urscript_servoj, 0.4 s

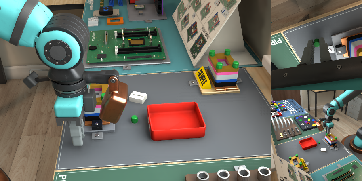R joints -18 -5 126 0 60 -1, 524 150 25, -1 0 -100, -33 94 0, 14. Camera 851 -328 506, -31 78 -55, 94 35 -3
servoj([-0.3132, -0.0955, 2.1922, 0.0015, 1.0478, -0.0216])
rq_move(224)

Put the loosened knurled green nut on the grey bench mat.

servoj([-0.3135, -0.0890, 2.2039, 0.0004, 1.0271, -0.0054])
rq_move(255)
